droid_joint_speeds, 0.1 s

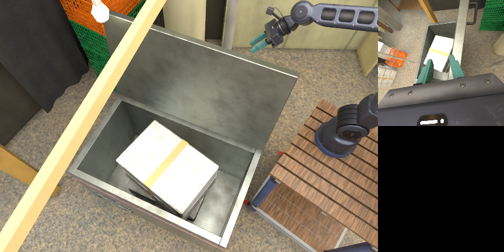R joints -22 -15 -15 122 39 40 133, 651 56 1325, 52 52 -68, 55 -81 -20, 38. Camera 308 883 2269, 30 -35 -89, -78 -63 -2

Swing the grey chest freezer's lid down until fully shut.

[0.04, 0.48, -0.36, -0.20, 0.75, 0.37, -0.27, 0.65]
